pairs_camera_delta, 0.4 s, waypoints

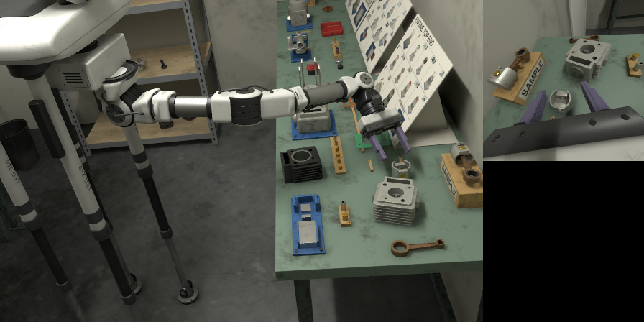R 426 -25 1363, 35 87 -33, -93 30 -19, 66. Base. Camera 912, -15 -81 -57

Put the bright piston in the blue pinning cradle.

position x=+13 y=-1 z=+13 rotation rx=+0.4 ry=+0.5 rz=+0.2 | base forward=+0 left=+0 turn_left=+0.0
